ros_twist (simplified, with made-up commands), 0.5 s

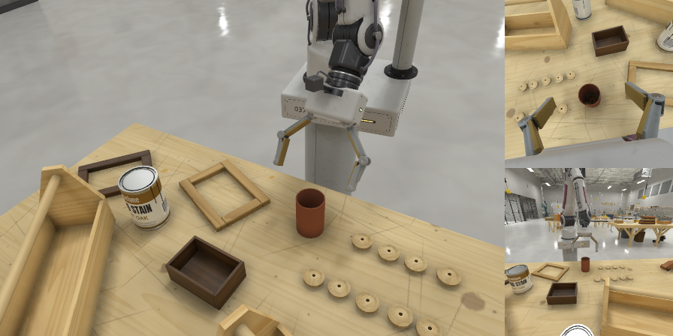R 464 89 134, 61 -10 -78, -16 -99 0, 144. Camera 994 263 637, -66 -38 -64, -43 90 -9

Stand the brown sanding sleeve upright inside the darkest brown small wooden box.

twist: {linear: {x: 0.006, y: 0.002, z: -0.036}, angular: {x: 0.00, y: 0.00, z: 0.00}}
gripper: {position: 0.104}
